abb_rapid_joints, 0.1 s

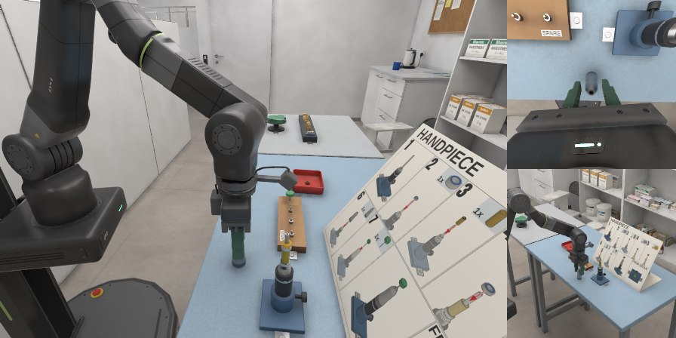R joints 25 42 79 0 59 -17, 514 -286 903, 0 1 -100, -14 -99 -1, 40. Torso joints 425. Camera 486 -666 1254, 13 88 -45, 99 -15 0
MoveAbsJ [25.3,42.1,79.5,0.2,58.6,-17.4], vmax, fine, tool0;
g_MoveTo 39.6;
Set_torso [425.3];

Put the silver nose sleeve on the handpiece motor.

MoveAbsJ [25.3,44.2,80.8,0.3,55.1,-17.5], vmax, fine, tool0;
